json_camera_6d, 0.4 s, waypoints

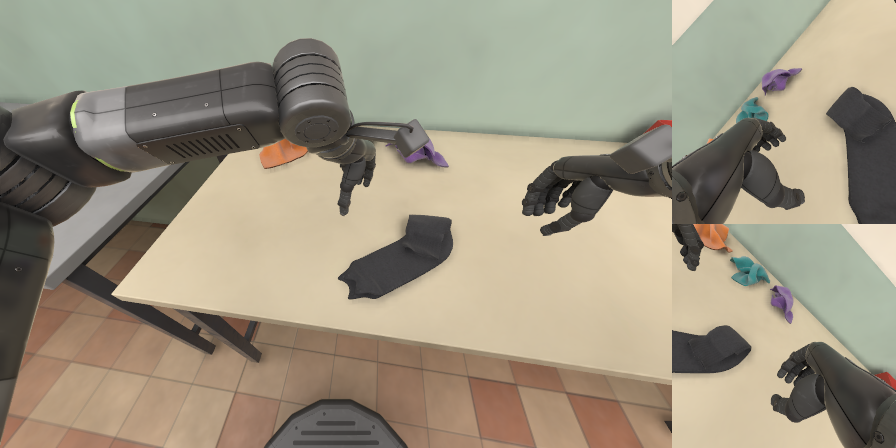R 324 -10 354, 0 66 75, 1 -75 66, 25, tips 15 27 124, 21 67 125, 4 67 125, -13 68 121, -28 69 110. L 36 -58 423, 0 66 75, -45 66 -59, 76, tips 15 -1 124, 21 -92 125, 4 -92 126, -13 -93 122, -28 -94 108. Base. Head 0 34. Camera 398, 0 -66 -75
{"right": {"position": [0.324, -0.010, 0.354], "rotation": [-1.000, -0.002, 0.007, 0.007, -0.753, 0.658], "gripper": 0.025, "thumb": [0.015, 0.027, 0.124], "index": [0.021, 0.067, 0.125], "middle": [0.004, 0.067, 0.125], "ring": [-0.013, 0.068, 0.121], "little": [-0.028, 0.069, 0.110]}, "left": {"position": [0.036, -0.058, 0.423], "rotation": [0.891, 0.342, -0.298, -0.454, 0.665, -0.593], "gripper": 0.076, "thumb": [0.015, -0.001, 0.124], "index": [0.021, -0.092, 0.125], "middle": [0.004, -0.092, 0.126], "ring": [-0.013, -0.093, 0.122], "little": [-0.028, -0.094, 0.108]}, "base": [0.000, 0.000, 0.000], "head": [-0.001, 0.601]}

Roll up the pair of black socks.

{"right": {"position": [0.324, -0.010, 0.353], "rotation": [-1.000, -0.003, 0.007, 0.006, -0.753, 0.658], "gripper": 0.025, "thumb": [0.015, 0.026, 0.125], "index": [0.021, 0.068, 0.125], "middle": [0.004, 0.067, 0.125], "ring": [-0.013, 0.068, 0.121], "little": [-0.027, 0.070, 0.110]}, "left": {"position": [0.192, -0.038, 0.452], "rotation": [0.855, 0.387, -0.346, -0.519, 0.626, -0.583], "gripper": 0.076, "thumb": [0.015, -0.001, 0.124], "index": [0.021, -0.092, 0.125], "middle": [0.004, -0.092, 0.125], "ring": [-0.013, -0.093, 0.122], "little": [-0.028, -0.094, 0.107]}, "base": [0.000, 0.000, 0.000], "head": [-0.002, 0.601]}
